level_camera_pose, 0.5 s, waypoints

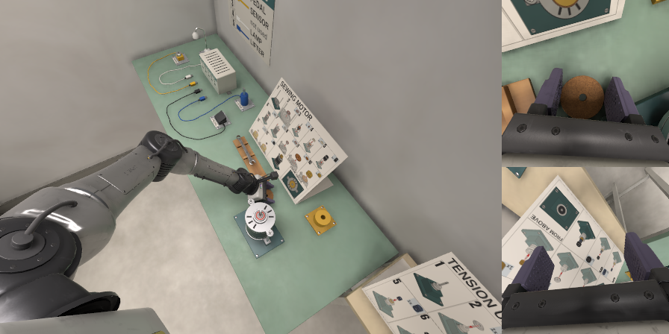R 479 623 -311, 12 98 13, -99 13 -2, 94. L 74 890 364, 67 74 0, 0 1 -100, 56. Base. Head 45 61. Camera 1731, 0 88 48, 100 0 0
R620656172512598513401513498094 L519722341567574500500501400056 B500500500 E500500

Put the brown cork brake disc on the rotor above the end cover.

L518717341567574500500501400046
